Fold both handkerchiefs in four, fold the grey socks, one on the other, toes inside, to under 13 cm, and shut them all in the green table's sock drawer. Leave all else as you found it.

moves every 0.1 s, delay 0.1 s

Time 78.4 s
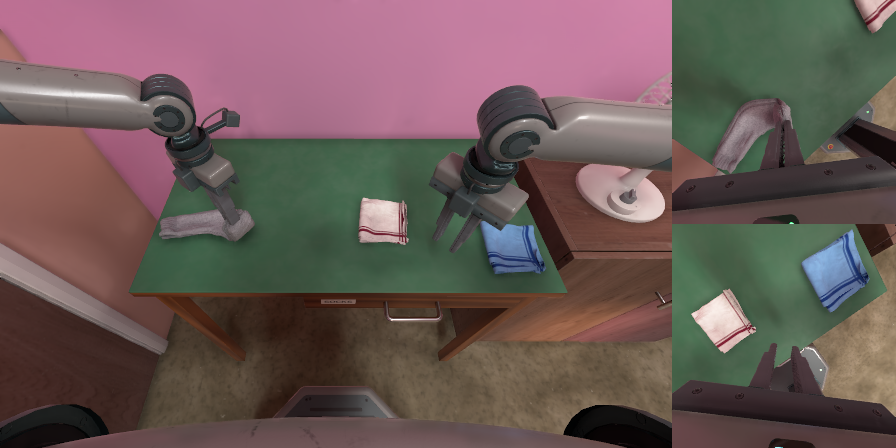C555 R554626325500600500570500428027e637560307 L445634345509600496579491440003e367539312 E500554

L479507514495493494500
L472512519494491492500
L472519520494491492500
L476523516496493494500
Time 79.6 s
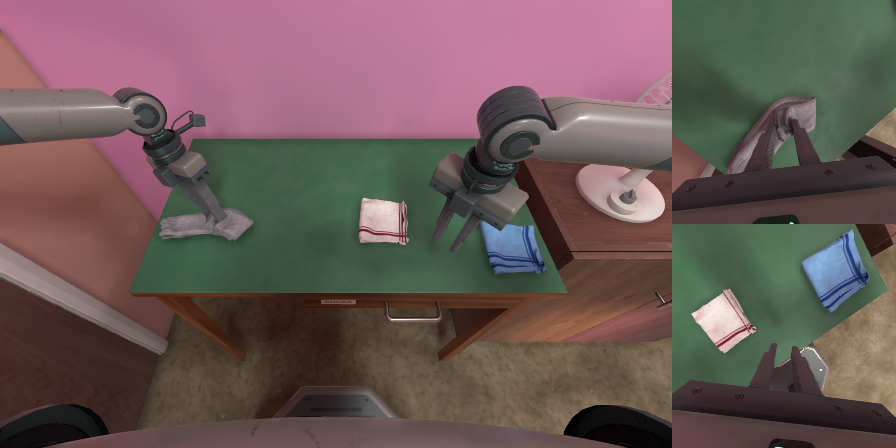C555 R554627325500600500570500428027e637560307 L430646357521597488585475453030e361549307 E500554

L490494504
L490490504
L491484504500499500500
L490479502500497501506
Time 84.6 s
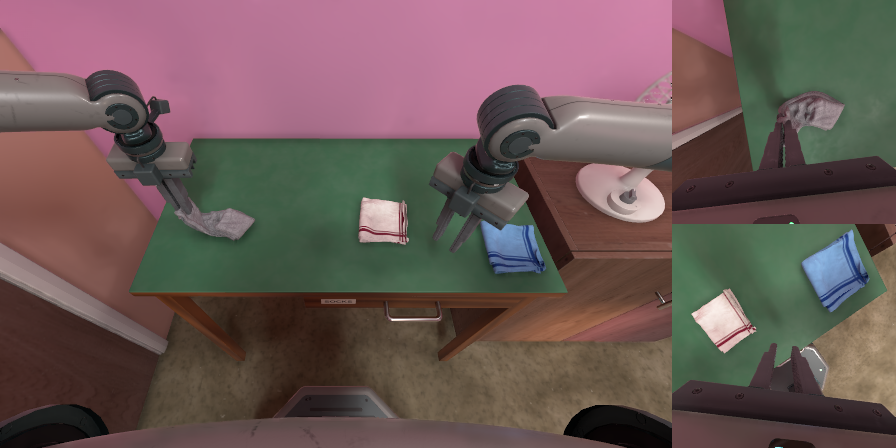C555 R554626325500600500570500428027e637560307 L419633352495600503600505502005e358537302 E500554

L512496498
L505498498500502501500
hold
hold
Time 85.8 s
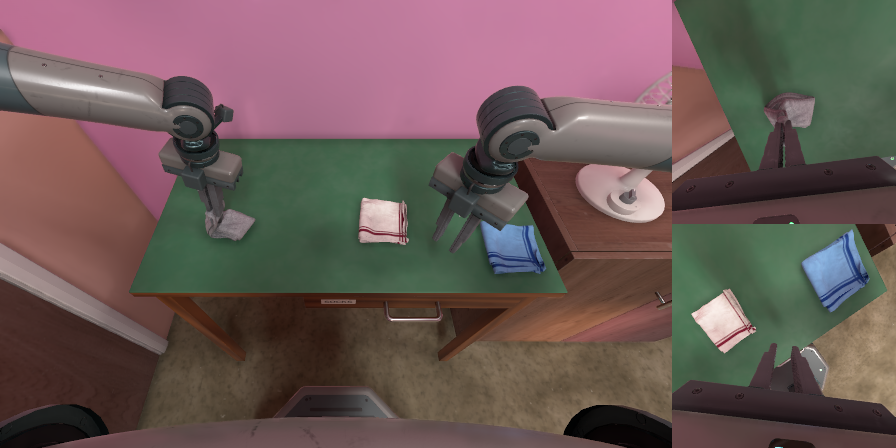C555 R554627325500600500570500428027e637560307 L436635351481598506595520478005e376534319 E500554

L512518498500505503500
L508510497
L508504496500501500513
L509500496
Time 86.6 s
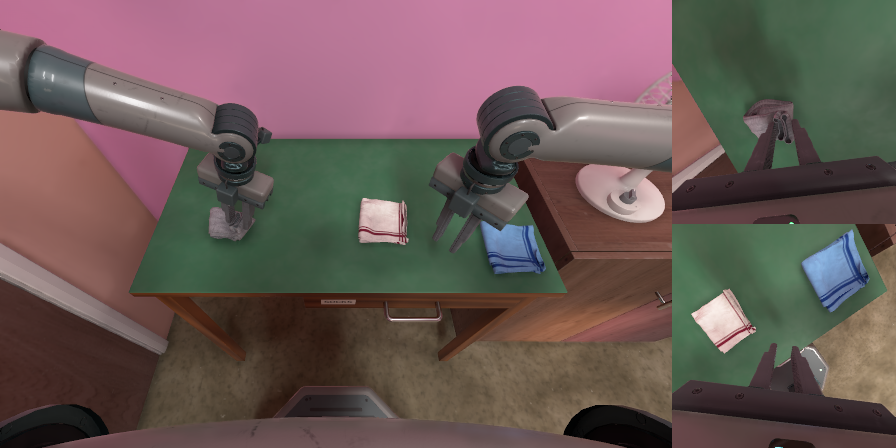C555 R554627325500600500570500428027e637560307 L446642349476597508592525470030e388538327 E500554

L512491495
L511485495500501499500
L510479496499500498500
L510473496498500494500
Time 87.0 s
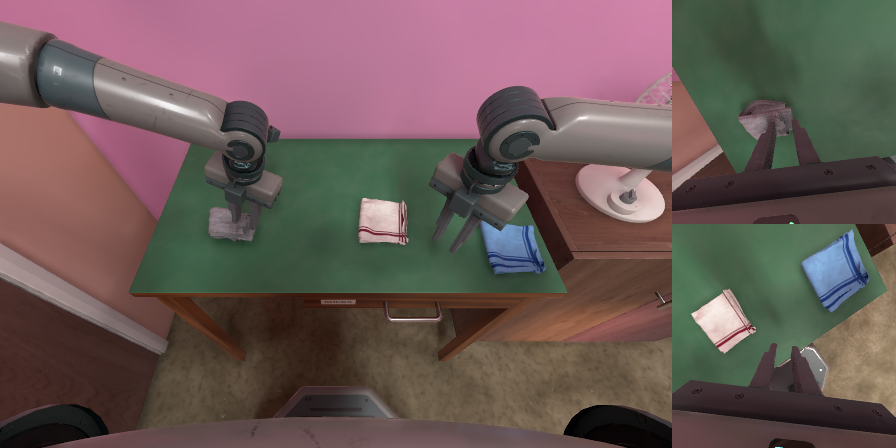C555 R554627325500600500570500428027e637560307 L450639348476597508592525470030e391536328 E500554

L510471496497500491500e485486489
L508476496497500489500e481490487
L506482497497500491500
L503490498498500494500
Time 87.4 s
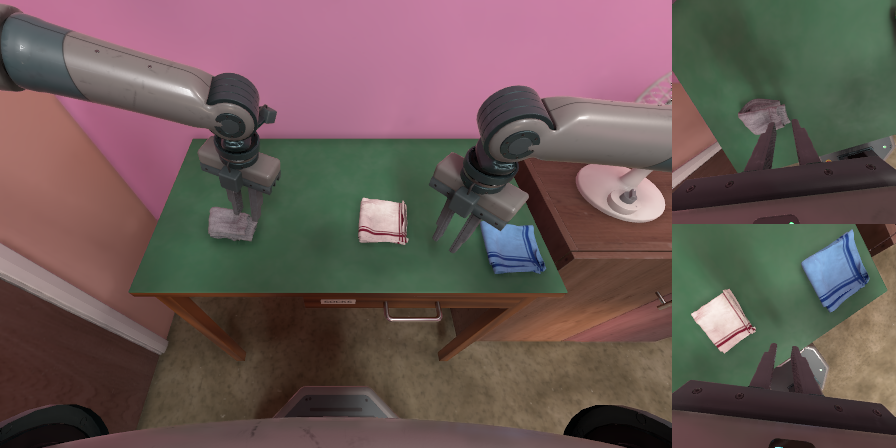C555 R554626325499600500570500428027e637560307 L454630347485599505594516469030e387531325 E500554

hold
hold
hold
B498497500
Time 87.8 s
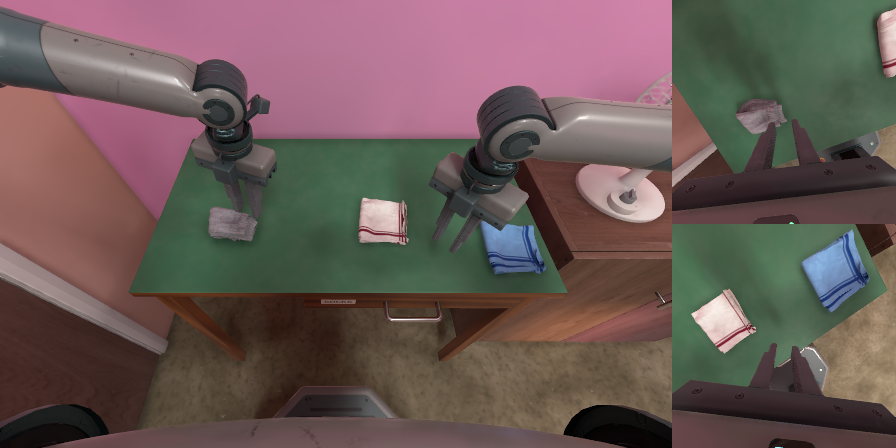C555 R554627325500600500570500428027e637560307 L455628347490599503594510469030e384531323 E500554

B493489500
B485478500
B477466500
B471457500
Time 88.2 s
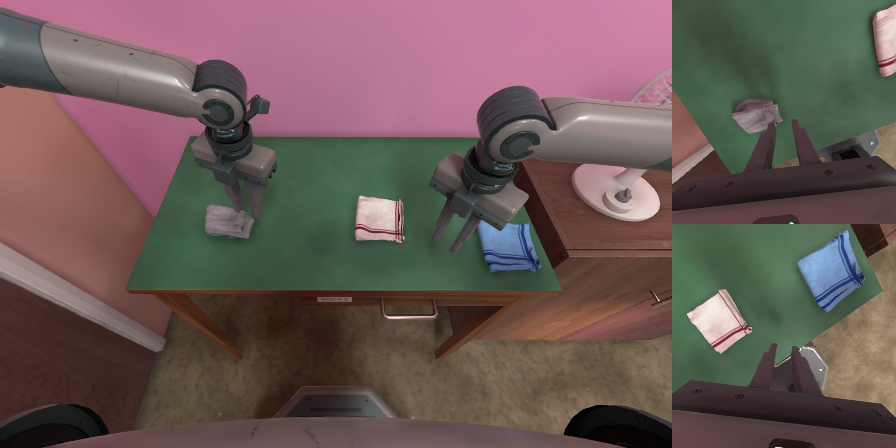C556 R555626325500600500570500428027e639560305 L455628346491600503595509469030e386531322 E500554

B467451500
R501500499500500500500 B465449500
B466450500
B470455500
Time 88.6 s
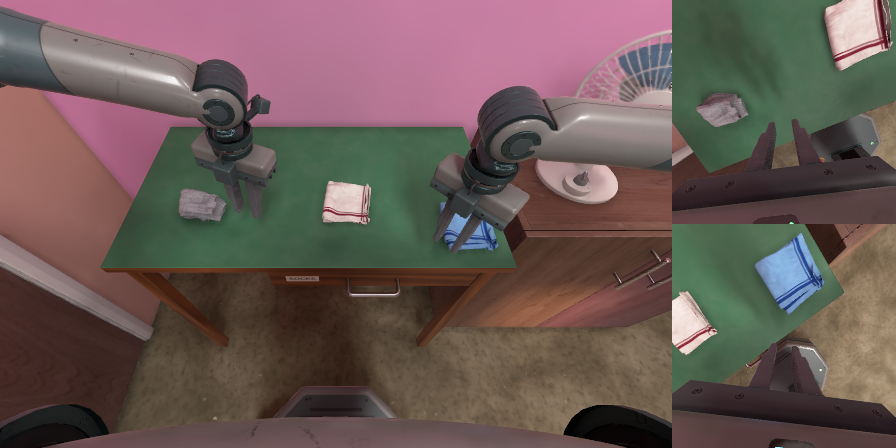C555 R554627325500600500570500428027e637560307 L455627346490599503594510469030e384531323 E500554

B475462499
B481471499
B488482500
hold
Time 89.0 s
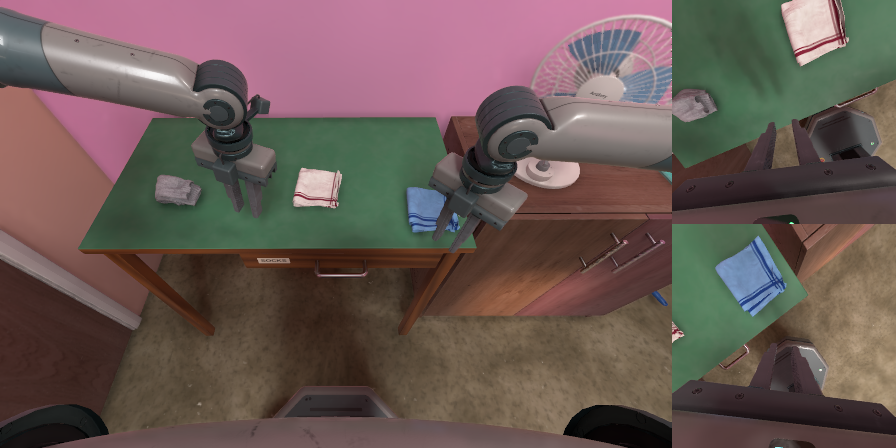C555 R554627326499600500570500428027e636560308 L454627347490599503594511469030e383531324 E500554

hold
hold
hold
hold
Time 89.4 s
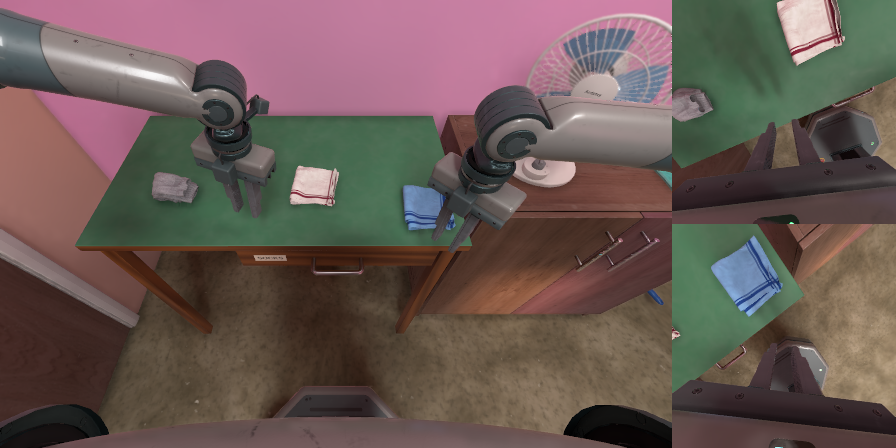C555 R554627325500600500570500428027e637560307 L455628347491600503595510469030e385531323 E500554

hold
hold
hold
hold
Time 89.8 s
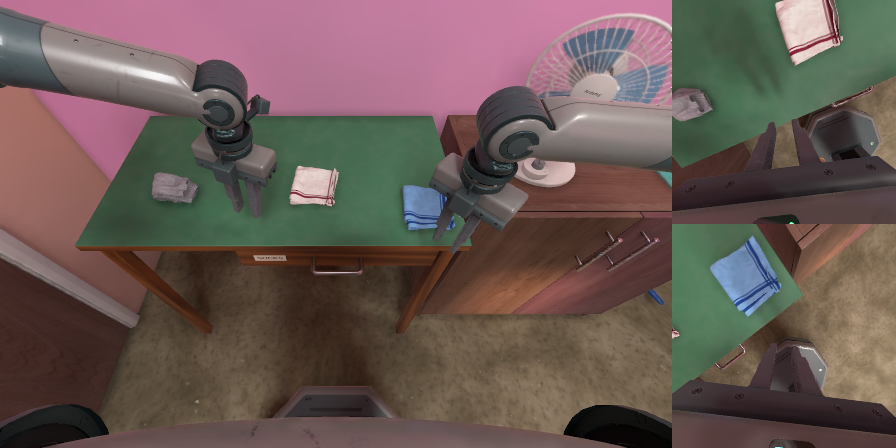C555 R554627325500600500570500428027e637560307 L455628347490599503594510469030e384531324 E500554

hold
hold
R496500499500494500500 L495499502500503500504
R490501499501487500500 L489500505499508500513
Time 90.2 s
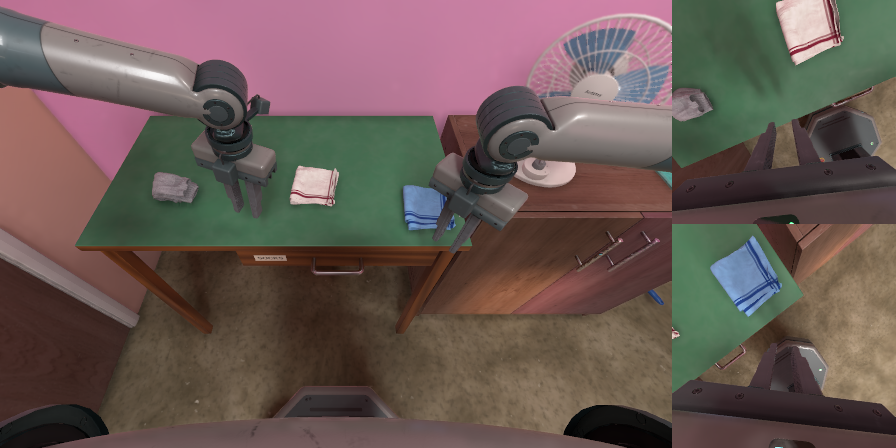C555 R554627325500600500570500428027e637560307 L455628347490599503594510469030e384531323 E500554

R481503499502476500500 L478502511498514499500
R473505499502467499500 L470503516498520499510
R468506500502460499500 L464503520498524499500
R465506500503457499500 L462503521498526499510
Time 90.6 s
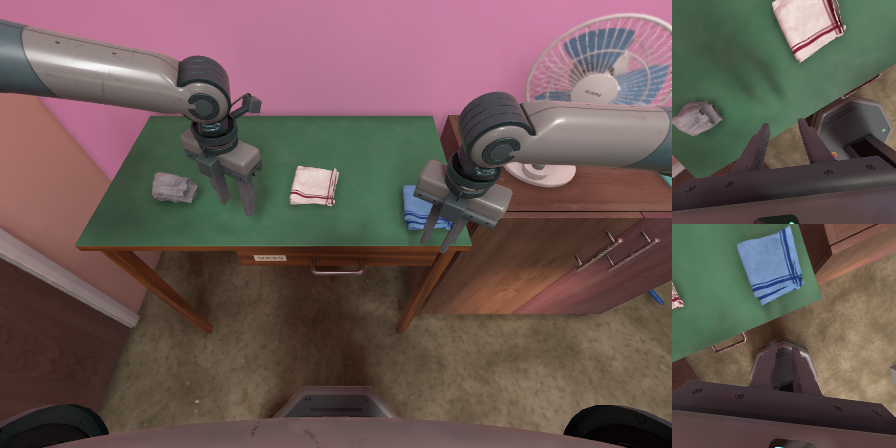C555 R547628325500600502588501453027e632561311 L447629351492600503587509452053e379532320 E500554

R465506500503456499500 L462503521498526499500
R466506499503456499500e467500524 L463502521498526499510e481505486
R467506499503456498500 L463502521498526499500e484505487
R467506499503456498500 L463502522499527499510e486505488
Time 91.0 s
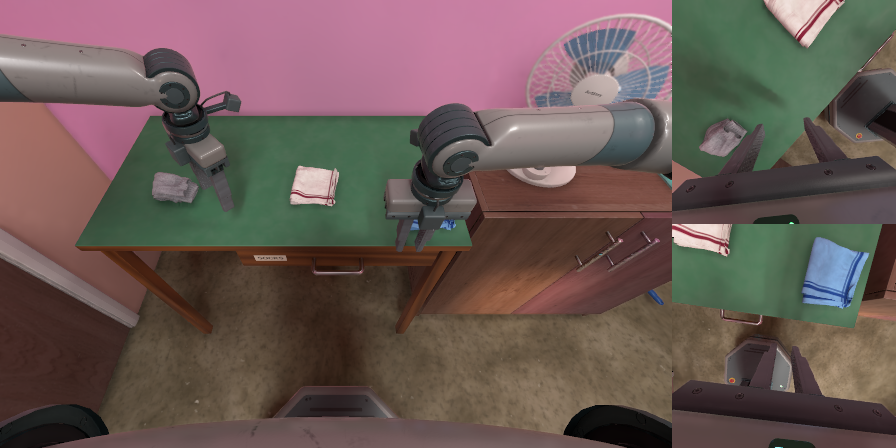C555 R535631326500600505600500506027e621563320 L434630359494600502568505426073e371535314 E500554

R466507499502456497500 L462503521499527499500e487507489
R466507499502456497500 L462503521499527499510e489508491
R466506499503456497500 L462502521499526499500e491509493
R467506499503456497500 L463503521499526499510e493507494
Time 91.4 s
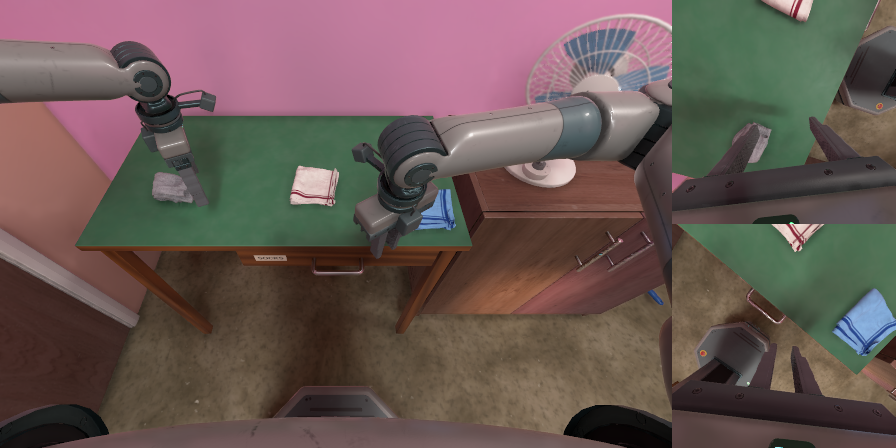C555 R523634326500600508582495557027e609563328 L420631367497600501540502408093e366537310 E500554

R467506500503456496500 L463503521499526499500
R467506500503457496500 L463502521500526499509
R468506499503457495500 L464502521500526499500
R469506499502459496500 L466502520500525499504
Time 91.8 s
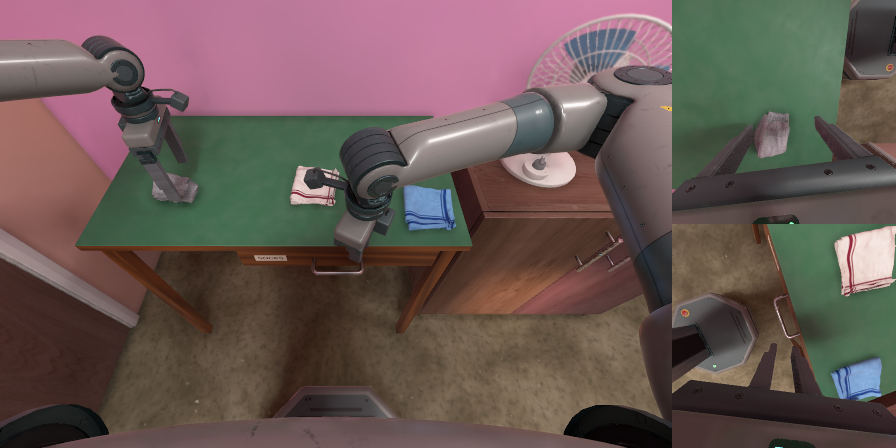C555 R511636326500599511541490591027e595561333 L407633375499600500509500400112e363540307 E500554

R475505499502467496500 L473501516500520499500
R483503499501477497500 L480500511500514500500
R492501499501487499500 L490499505501508500500
hold
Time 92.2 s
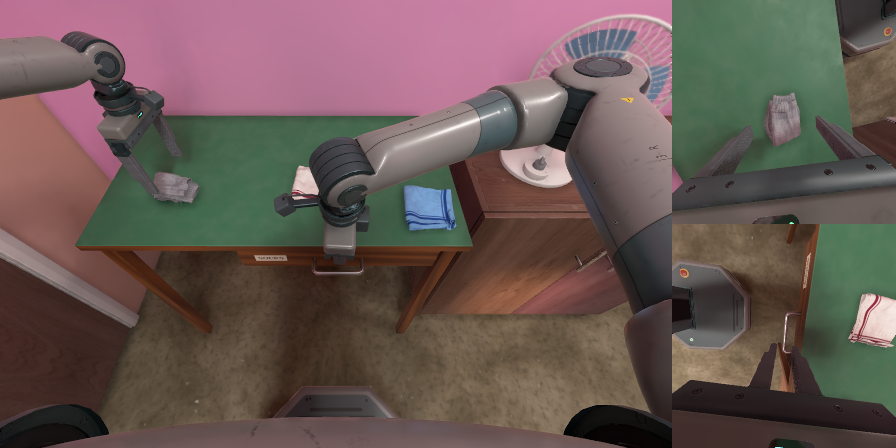C555 R503638326501599513503487599027e585560337 L398634381500600500486500401116e362542306 E500554

hold
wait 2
R500499499
hold
R501499499 L502498499
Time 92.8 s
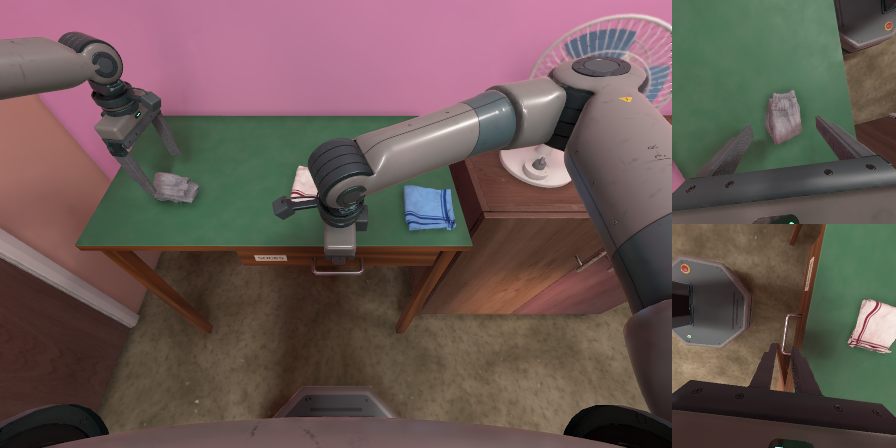C555 R502638326500599513501487599027e584560337 L397634381500600500484500401116e362543306 E500554

R502499499 L503498499
hold
hold
hold
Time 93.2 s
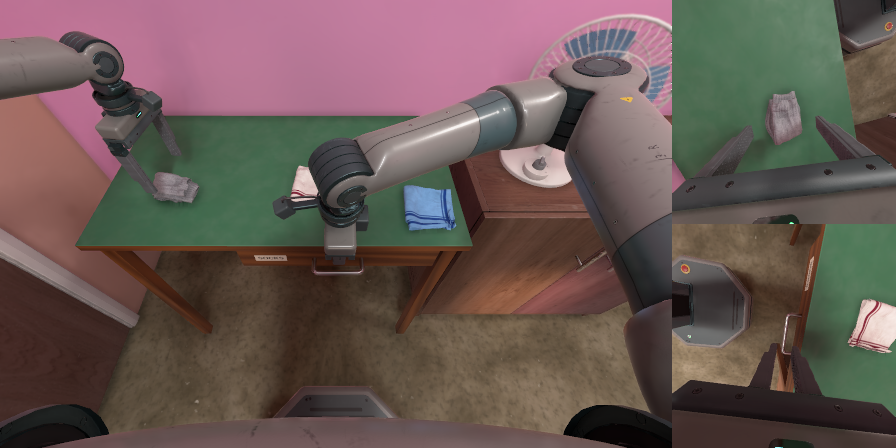C555 R502638326500599513501487599027e584560337 L398633381500600500484500401116e362543306 E500554

hold
R501504499 L501503500
R501511500501500500500 L501509500500501500497
R501523503 L501521500500502500500e507509509
R501534505502500500500 L500530500500503500500
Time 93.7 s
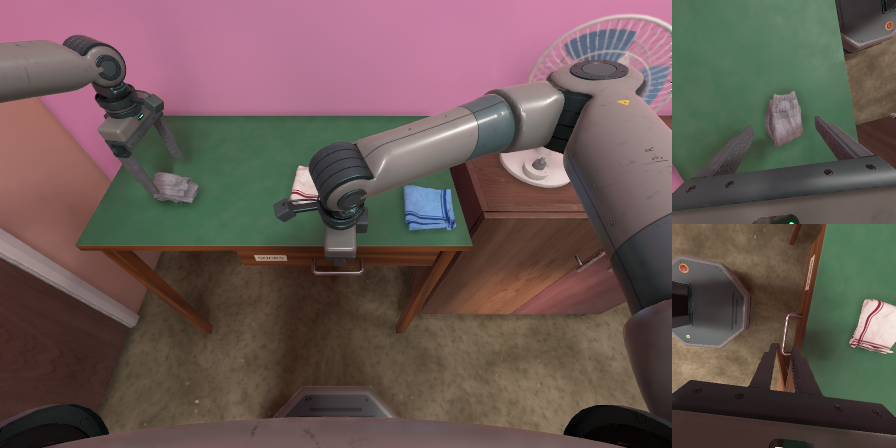C555 R503640326500599514501486599027e584561337 L398636381500600500484500401113e362543307 E500554

R501544507 L500534501
R501549507e499530495 L500532500500502500500
R501550507 L500525500
R501548506 L500517499
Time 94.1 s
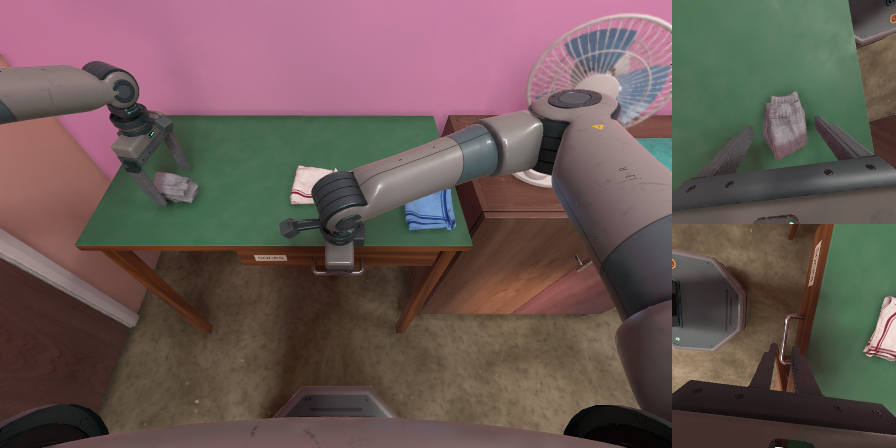C555 R503656329500599515501485599027e584571335 L397647382501600500481500402113e364548309 E500554

R501541505 L501509499
R501533504 L501503499501500501473
R501524503 L501499499
R501517502501500500483 L501497499500500500460
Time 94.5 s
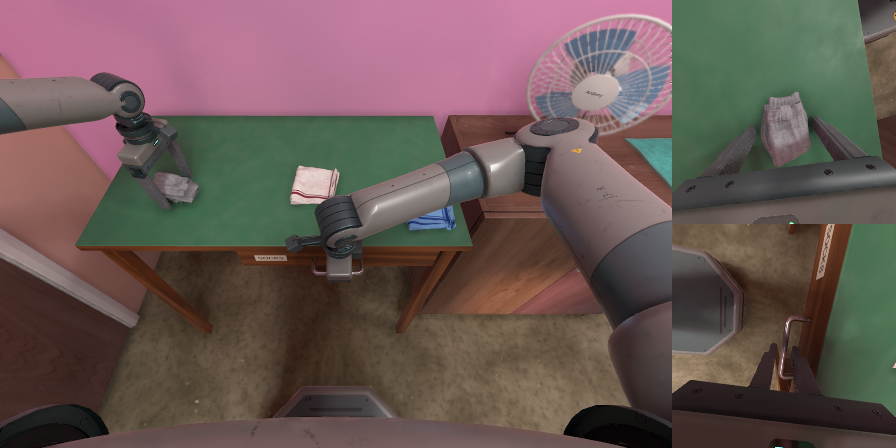C555 R503670331500599515501485599027e583580333 L397651382500600500480500402089e365551310 E500554

R500509501 L501498499500500500473
R500503500 L501499499500500500490
R500502495 L501499499500500500490
R500502490499500501500 L501498499500500500490
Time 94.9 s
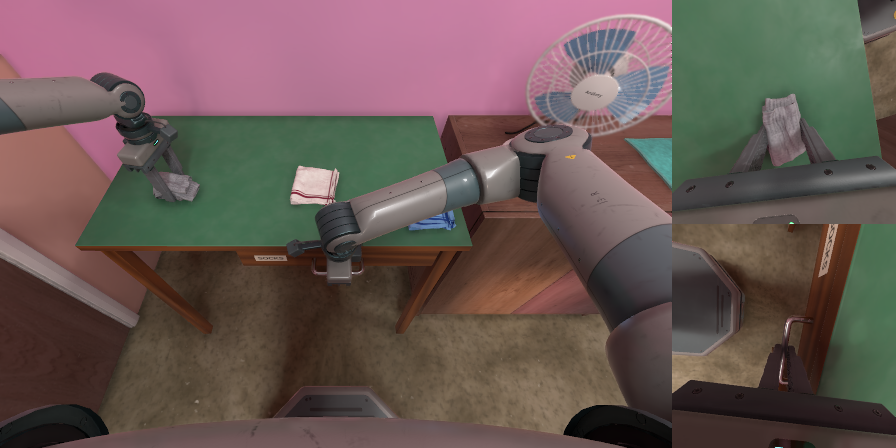C555 R503673332501599516500484599012e583583333 L397651382500600500480500402049e365551310 E500554

R500502479498501501500 L501497499500500500490
R500502468496501501497 L501495499500500500490
R500502456495501500507e495510498 L501490498
R500502448495501500500e494513497 L502484497500498500497
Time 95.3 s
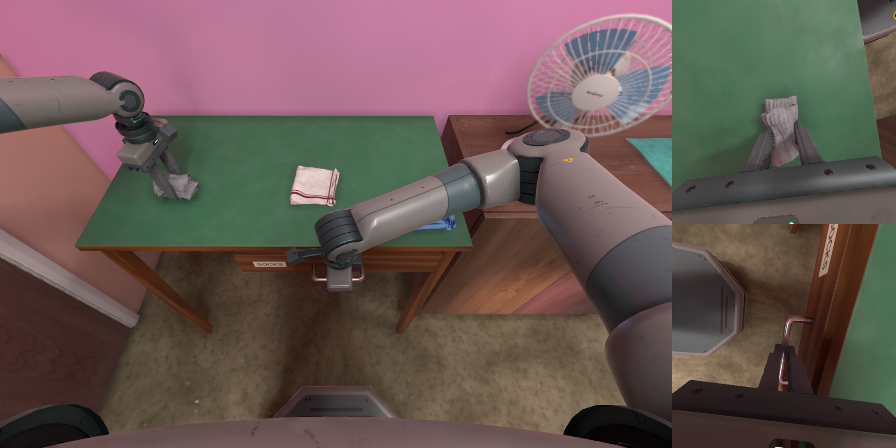C555 R503673326500599515500485599012e583584332 L397651382500600500480500402034e365551309 E500554

R500502441494501501500e492515496 L507475494500494500500
R500502437494500501500e492520494 L514468490500488500500
R500502436493501501500e490522493 L526466484500479500500
R500502435493501501500 L535470478500470500500
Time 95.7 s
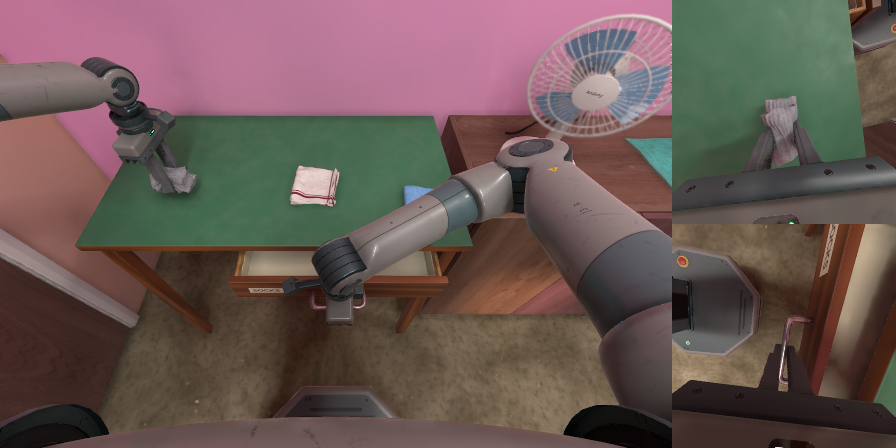C555 R503673307501599511500489599012e580588331 L400642380500600500490500401031e363547308 E500554

R500502437493501501500 L543478472500463500500e504485503
R500502440493501501500 L547486469500459500500e506488505
R500502447 L550493467499456500500e510490509
R500502455495501500500 L552497467499455499500e513493512
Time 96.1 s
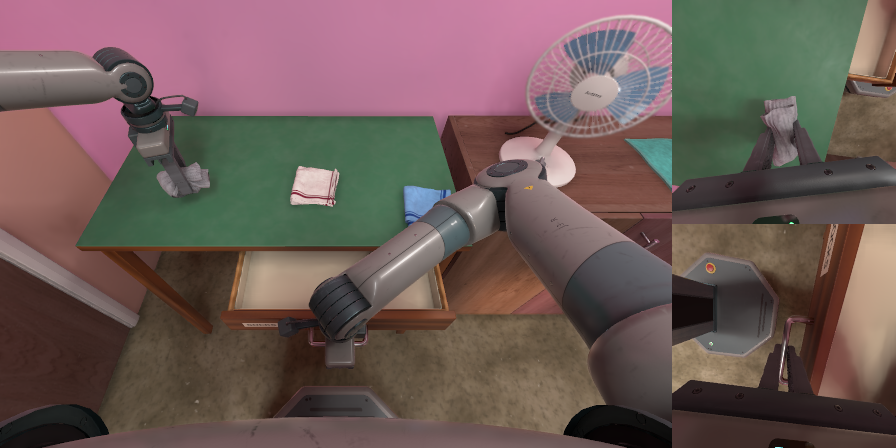C555 R502674288500600504500496600012e574596329 L415635370500600501534501406031e363541307 E500554

R500502467 L552500467499454499500
R500502477496501501500 L552501467500454499500
R500502486 L552500466500454500500
R500502492498501501518 L552500466499454500500e523496520
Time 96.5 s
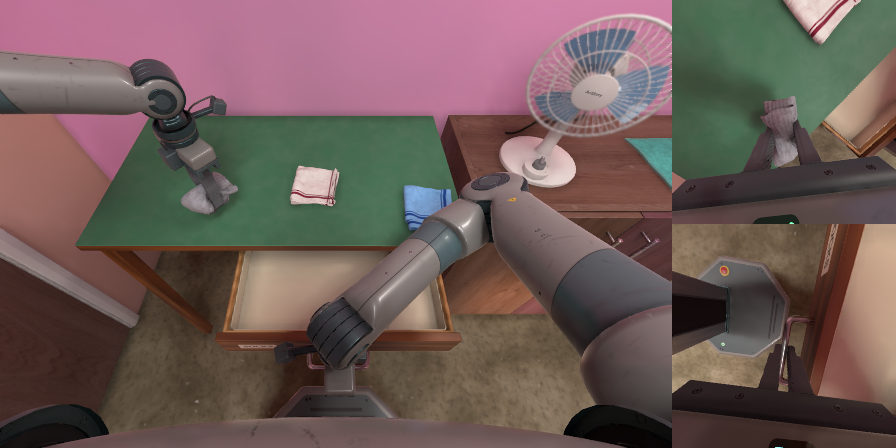C555 R502673278501600501500499600012e569602327 L433635359500600501579501439031e367538311 E500554

R500502496 L549500468499457499500
R501500500 L545501471500461499500
R501494502 L535500478500470499500
R501487501 L524500485500479499500
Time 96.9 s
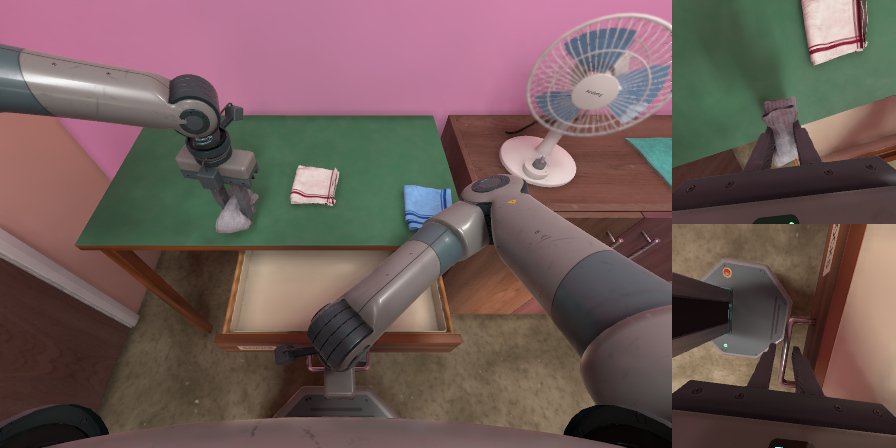C555 R502674277500600500501500600030e570603326 L450635348500600501599501485031e375537318 E500554

R501475500 L512499492499488499500
R500464501
R500457503 L502499498
R500457504 L501500498500500500500
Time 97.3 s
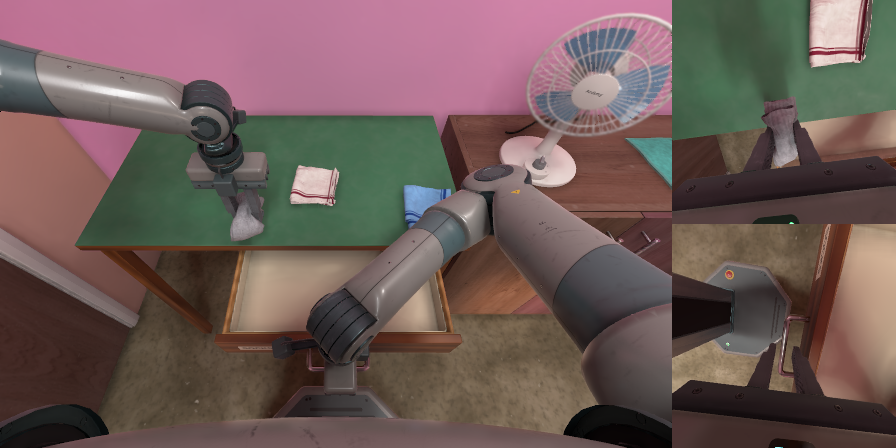C555 R502664278500600500501500600030e569599329 L454636346500600500600500499031e379537321 E500554

R501466503
R501476502 L501499499
R501488501
hold
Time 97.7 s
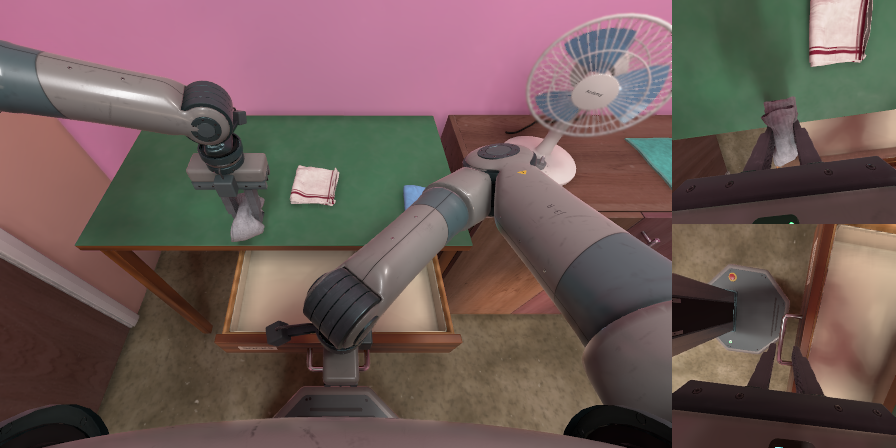C555 R502653279500600500501500600030e567591332 L454636345500600500600500499031e379537321 E500554

hold
R501499499
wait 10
R501498504500502500500 L502499493
R503495511500506500503 L504499486
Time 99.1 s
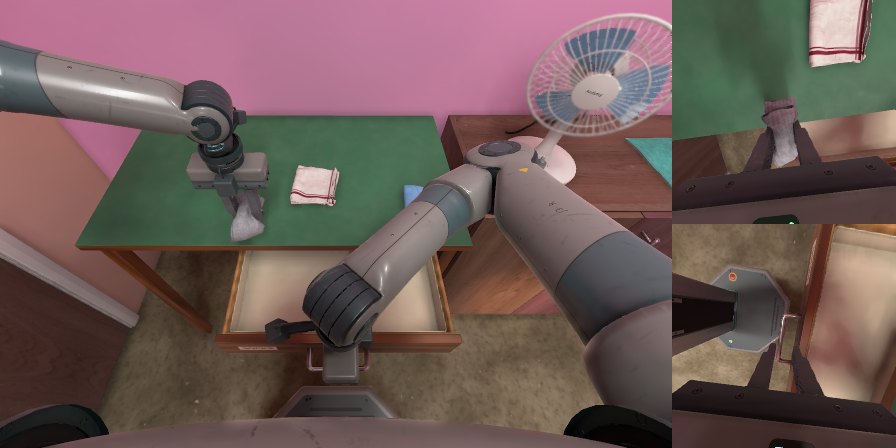C555 R502652279500600500501500600030e567590333 L454636345500600500600500499031e379537321 E500554

R505490523500513500500 L507499473
R507486533500518500500 L510500462e504498502
R509483540500522499500 L512504451
R510482544501524499500 L513510446
